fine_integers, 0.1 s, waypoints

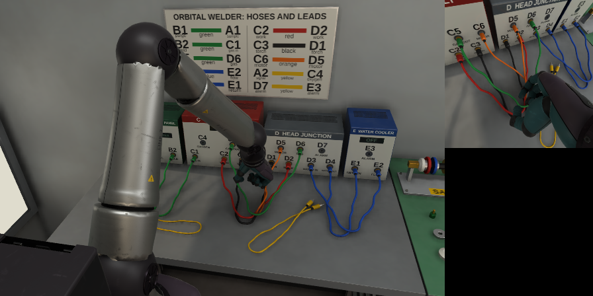R 561 -112 120, 6 49 -87, 67 -67 -33, 7, tips 17 31 107, 18 63 108, 7 43 74, -10 40 66, -21 39 60. Base. Camera -269 -260 761, 83 21 -53, 21 -98 -5
56089,-11210,12032,-24919,-9328,-3226,692,1746,3113,10658,1771,6292,10785,653,4319,7402,-960,4031,6560,-2130,3878,5983,0,0,0

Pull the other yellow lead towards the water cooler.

43608,-16613,11144,-21408,-17085,-3133,717,1721,3059,10681,1767,6434,10743,649,4338,7331,-967,4005,6531,-2109,3876,5988,9,7,3
